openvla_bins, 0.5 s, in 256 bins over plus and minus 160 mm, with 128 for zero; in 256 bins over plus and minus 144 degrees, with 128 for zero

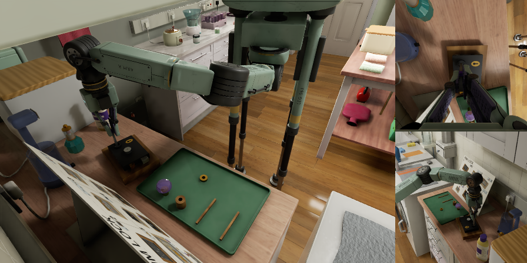R -271 -6 723, 5 79 62, 79 -41 45, 6. Base. Camera 549, -6 -79 -61

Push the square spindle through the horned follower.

128 135 134 128 128 128 0 128 128 128
